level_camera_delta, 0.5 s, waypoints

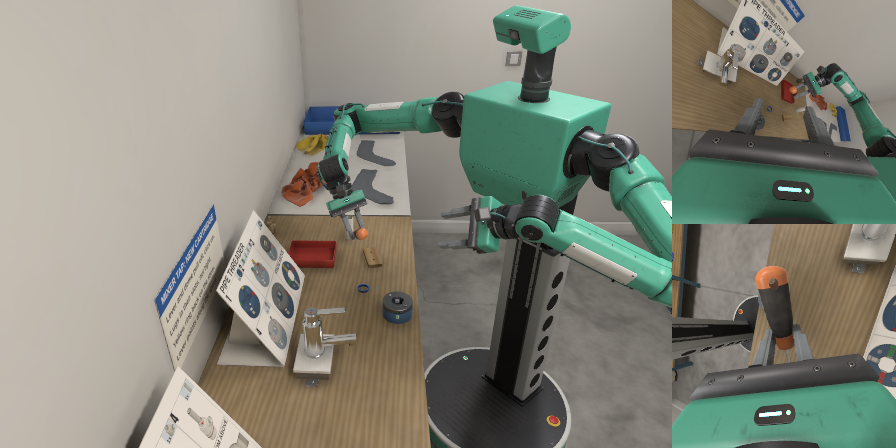R 34 802 1297, 32 86 -39, -93 21 -30, 26. L 224 596 967, -71 43 55, 19 -64 75, 61. Base. Camera 1899, -2 51 86, 100 4 0

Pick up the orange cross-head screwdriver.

R537502363478469510474 L439618558529483440500 B500500500
